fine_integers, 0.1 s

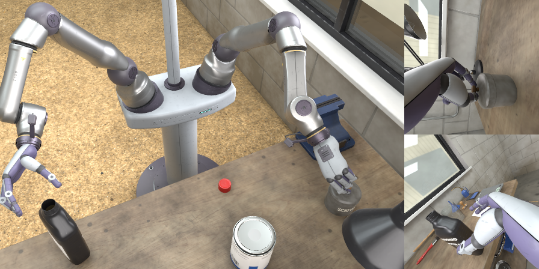R 524 -541 1046, 87 39 -31, 41 -91 0, 96, tips 16 -5 137, 28 107 138, 5 108 138, -17 108 134. L 758 265 998, 39 60 -70, -90 40 -16, 0, tips 15 -37 137, 24 -67 137, 6 -32 79, -11 -27 70. Camera 1166 -329 1881, -62 24 -75, 35 94 0
52368,-54064,104582,-23075,-4890,-16776,9573,1625,-474,13713,2765,10732,13845,550,10764,13802,-1695,10828,13351,75756,26507,99848,-13626,19463,3725,0,1533,-3715,13669,2383,-6663,13726,550,-3244,7909,-1098,-2749,7042

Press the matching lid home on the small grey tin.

52419,-54047,104557,-23082,-4889,-16769,9589,1637,-508,13707,2757,10752,13841,550,10788,13801,-1651,10852,13358,75733,26508,97932,-13618,19646,3822,60,2033,-7015,12169,2083,-3663,12226,550,-3238,7843,-1088,-2750,7027
